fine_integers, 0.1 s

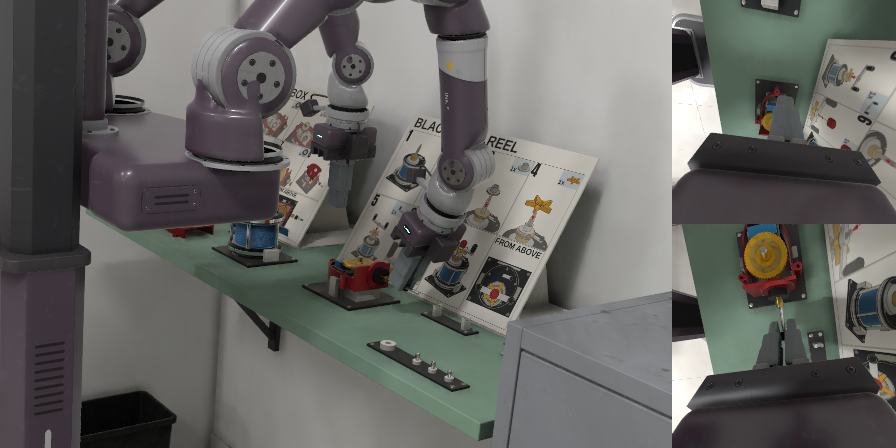R 400 -139 60, 0 48 -88, 100 1 1, 11. L 401 40 144, 3 7 -100, 100 -5 3, 0. Base. Camera -615 -1272 511, 59 77 -24, 80 -59 8
40008,-13920,6046,-19389,-19518,-4970,1055,40128,4025,14409,-22547,-21390,-1154,0,0,0,0

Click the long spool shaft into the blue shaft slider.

40102,-13928,6047,-19419,-19489,-5016,43,39980,1947,11030,-22283,-22083,-126,0,-4,3,1
